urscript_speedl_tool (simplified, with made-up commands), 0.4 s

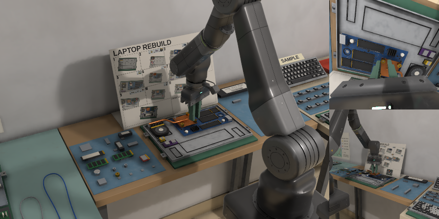R 104 781 1221, 0 100 0, -67 0 -74, 19. Base. Camera 835, 0 52 85, 100 1 0

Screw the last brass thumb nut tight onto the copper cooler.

speedl(in_tool([-0.008, 0.191, -0.024, 0.00, 0.00, -1.62]), a=5)
rq_move(197)
set_base([0.000, 0.000, 0.000])
